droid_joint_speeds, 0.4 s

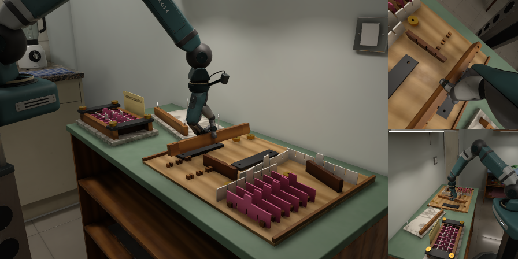R joints 47 46 97 37 160, 434 -403 899, 54 -28 -80, -71 37 -60, 0, tips 49 57 112, 18 45 119, 5 40 110. Torso joints 703. Base. Camera -439 -881 1254, 80 50 -33, 52 -85 -1

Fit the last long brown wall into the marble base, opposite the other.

[-0.09, -0.19, -0.02, 0.23, -0.14, 1.00, 0.000, 0.000, 0.000, 0.000, 0.000, 0.000, 0.000, 0.000, 0.000, 0.000, 0.000, 0.000, 0.000]
